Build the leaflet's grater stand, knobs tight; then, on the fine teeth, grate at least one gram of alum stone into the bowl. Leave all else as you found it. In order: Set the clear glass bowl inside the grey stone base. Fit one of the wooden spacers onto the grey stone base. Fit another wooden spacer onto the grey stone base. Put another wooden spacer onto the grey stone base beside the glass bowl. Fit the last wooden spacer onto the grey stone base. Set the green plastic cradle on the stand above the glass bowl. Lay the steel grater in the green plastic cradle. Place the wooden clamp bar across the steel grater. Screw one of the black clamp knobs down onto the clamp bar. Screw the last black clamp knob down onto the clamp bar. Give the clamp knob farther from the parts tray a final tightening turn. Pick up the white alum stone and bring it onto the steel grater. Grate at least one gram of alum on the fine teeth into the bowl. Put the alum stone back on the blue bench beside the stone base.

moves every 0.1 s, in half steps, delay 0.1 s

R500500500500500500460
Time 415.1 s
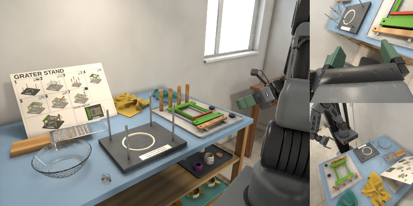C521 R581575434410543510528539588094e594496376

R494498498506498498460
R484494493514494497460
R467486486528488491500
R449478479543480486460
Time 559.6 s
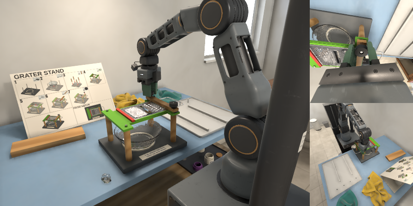C521 R494569454500600500560500580031e544495391

R500500502502500500500
hold
hold
R500500502500500500510
R500500502500500500509
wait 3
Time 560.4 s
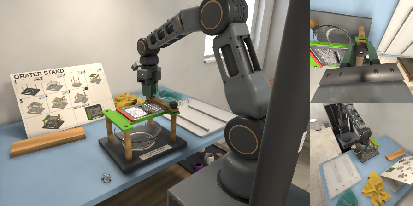C521 R494569454500600500561500579037e544495391

hold
R500500500502492500500
R500500500502450500500
R500500498500406500500
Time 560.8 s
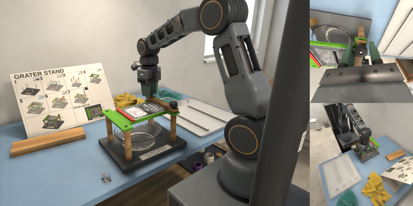C521 R494570454500600500554500584040e545495391

R500500498500388498500
R500500500500384498500
R500500500500382500500
R502500500500384500500
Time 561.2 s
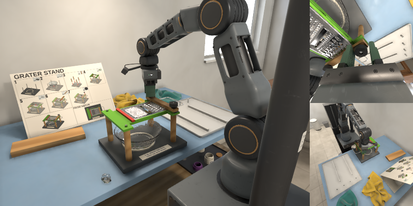C521 R494569454500600500474500596040e544495391

R502500500500384500500
R500500500500384500500
R500500500500384498500
R500500500500382498500
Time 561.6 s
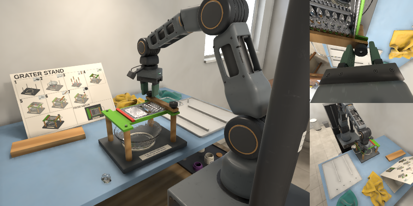C521 R494570454500600500409500541040e545495391

R500500500500382500500
R500500500500382500500
R500500500500384500500
R500500500500384500500
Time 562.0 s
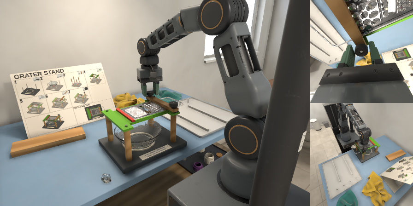C521 R494570454500600500411500455040e545495391

R500500502500384500500
R500500500502384498500
R500500500502382498500
R500500500500384500500
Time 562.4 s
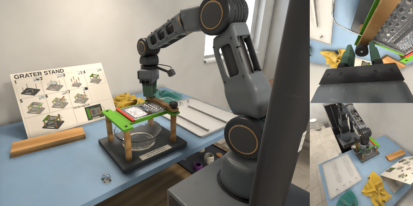C521 R494570454500600500479500402040e545495391

R500500500500384500500
R500500500500384500500
R500500500500384498500
R500500500500384498500
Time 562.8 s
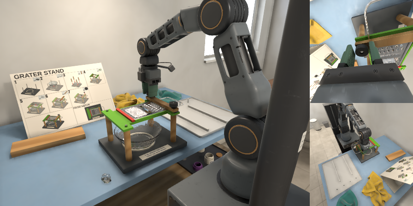C521 R494570454500600500562500421040e545495391

R500500500500382500500
R500500500500384500500
R500500500500384500500
R500500500500392500500
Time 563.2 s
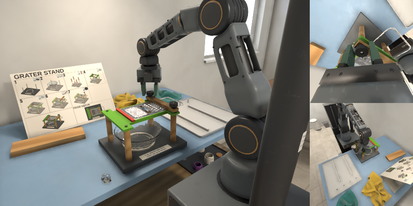C521 R494570454500600500600500498040e544495391

R500500500500432500500
R500500500500476500500
hold
hold
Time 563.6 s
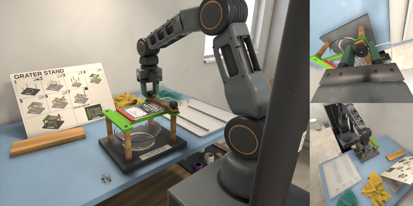C521 R494570454500600500592500539040e544495391

R500498500500500500460
hold
hold
hold
R500500500
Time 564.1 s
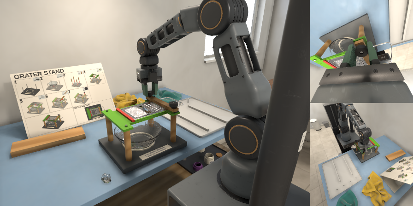C521 R494569454500600500592500539031e544495391

hold
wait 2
R500500500500510500500
R500500500500550502500
R500500500500592502500
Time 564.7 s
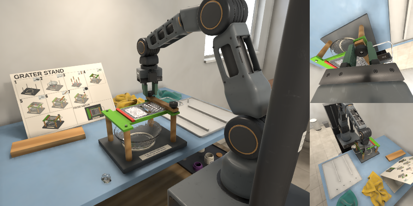C521 R494569454500600500595500531031e544495391

R500500500500612502500
R498500500500618502500
R498500500500616502500
R498500500500616502500
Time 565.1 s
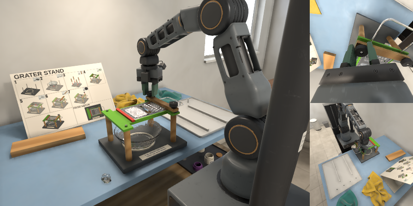C521 R494570454500600500587500450031e544495391

R498500500500618502500
R498500502502616502500
R498500502502616502500
R496500502502616502500
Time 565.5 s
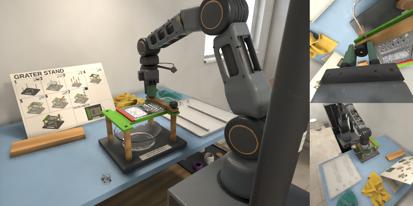C521 R494570454500600500517499401031e545495391

R496500502502618500500
R496500502502618500500
R496500504502616502500
R498502504502616502500
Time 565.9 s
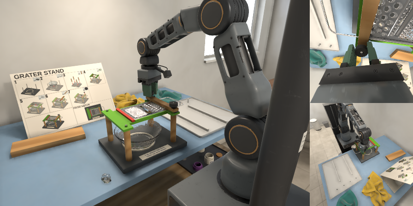C521 R494570454500600499434500425031e545495391

R498502504502616500500
R498502504500616500500
R498502504500618500500
R498502504500618500500
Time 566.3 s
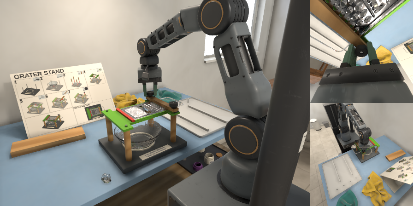C521 R494570454500600500400500504031e545495391

R500502504500616500500
R500502504500614500500
R500502504500616500500
R500502504500616500500
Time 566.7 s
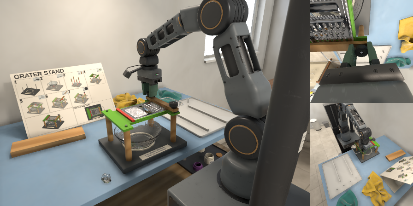C521 R494570454500600500439500579031e544495391

R500502504500618500500
R500502502500618500500
R500502502500616502500
R502502502500608502500
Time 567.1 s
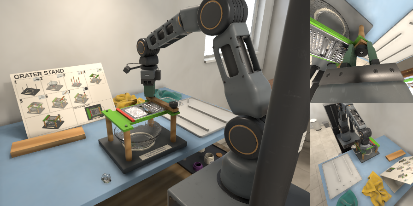C521 R494570454500600500523500597031e544495391

R502502502500568500500
hold
R500500502500504500500
hold
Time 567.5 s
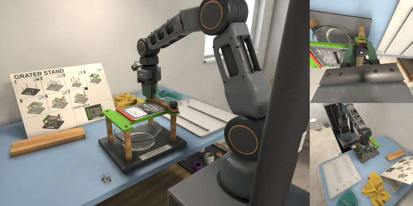C521 R494570454500600500561500580031e544495391

hold
R500500500500498500510
R500500500500498500509
hold
hold
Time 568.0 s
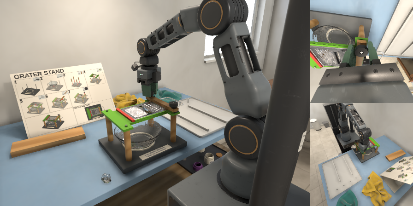C521 R494570454500600500561500579038e545495391

R500500500500492500500
R500500500500450500500
R502500500500406500500
R502500500500388500500
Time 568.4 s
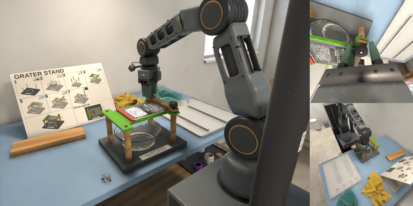C521 R494570454500600500538500592040e544495391

R500500500500384500500
R500500500500384500500
R500500500500384500500
R500500500502384500500
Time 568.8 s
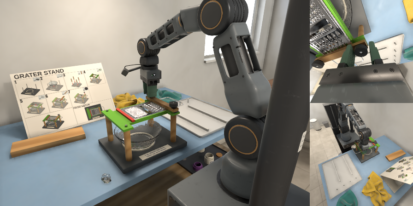C521 R494570454500600500453500588040e545495391

R500500500502384500500
R500500500500384498500
R500500502500384498500
R500500502500382500500
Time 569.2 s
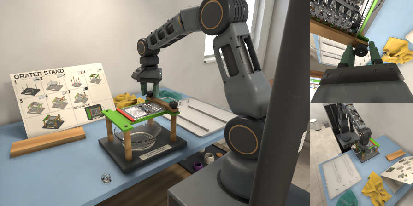C521 R494570454500600500405500531040e545495391

R500500500500384500500
R500500500500384500500
R500500500500382500500
R500500500500384498500
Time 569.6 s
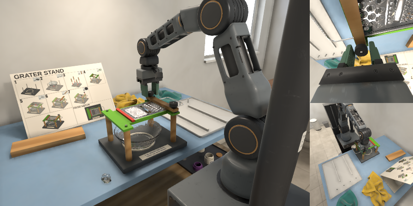C521 R494570454500600500423500436040e544495391

R500500500502384498500
R500500500500384500500
R500500500500384500500
R500500500500384500500
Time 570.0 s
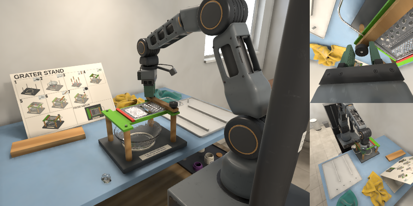C521 R494570454500600500500500400040e544495391

R500500498500382500500
R500500500500384500500
R500500500500384500500
R500500500502382500500
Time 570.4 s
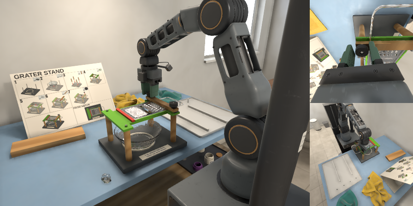C521 R494570454500600500578500437040e544495391

R500500500502382500500
R500500500500384498500
R500500500500392498500
R500500500500432500500
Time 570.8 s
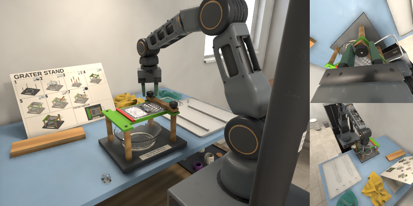C521 R494570454500600500598500520040e544495391

hold
R500500500500498500500
R500500500500500500500
hold
R502500500500500500460
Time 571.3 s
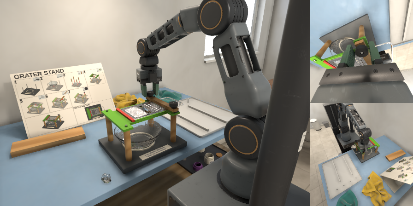C521 R494570454500600500592500539040e544495391

hold
hold
hold
hold
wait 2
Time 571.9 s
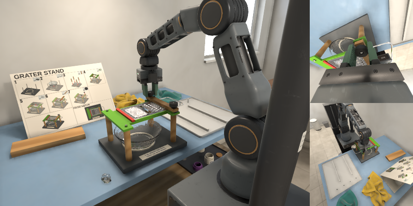C521 R494570454500600500592500539031e544495391

hold
R500498500500508500500
R500500500500550500500
R500500500500594500500
R500500500500612502500
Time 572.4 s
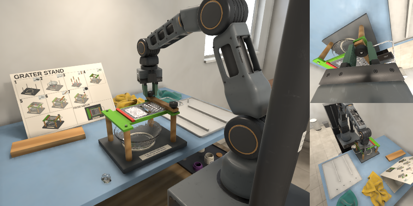C521 R494570454500600500597500523031e544495391

R498500500500614502500
R498500500500616502500
R498500502500616502500
R498500502500618502500
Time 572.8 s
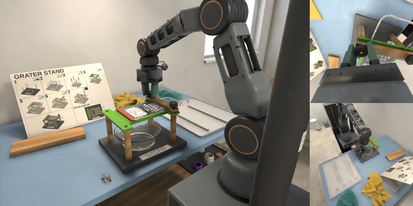C521 R494570454500600500581500441031e544495391

R498500502500618502500
R498500502500618502500
R498500502502616502500
R498500502502616502500
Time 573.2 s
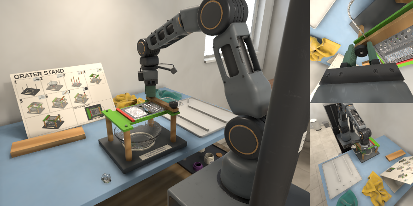C521 R494570454501600500505500400031e544495392

R498500502502616502500
R498500504502616502500
R498500504500616500500
R498500504500618500500
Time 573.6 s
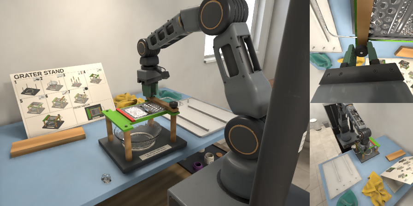C521 R494570454500600500426500432031e545495391

R498500504502616500500
R498500504502618500500
R498500504502616500500
R500500504502616500500
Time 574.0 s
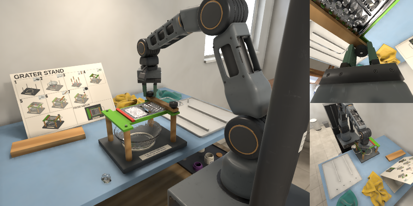C521 R494570454500600499401500515031e544495391

R500500504502616500500
R500500504500618500500
R500500504500616500500
R500500504500616500500
